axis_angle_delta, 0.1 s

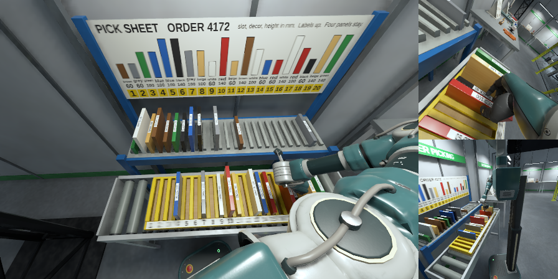R 194 -486 890, 4 -5 -100, -40 -92 2, 15, tips 15 26 124, 15 68 126, 6 44 72, -10 41 65, -22 40 58. Base. Head -26 52. Camera 120 -40 1577, 55 -27 -79, -44 -90 0

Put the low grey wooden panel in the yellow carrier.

position: 1.3 -1.0 4.6; rotation: 0.03 -1.00 0.00 2.2; gripper: 1.5; thumb: 0.0 -0.1 0.0; index: 0.0 -0.1 0.0; middle: 0.0 0.0 0.1; ring: 0.0 0.0 0.1; little: 0.0 0.0 0.0
base: 0.0 0.0 0.0
head: 0.2 -0.1
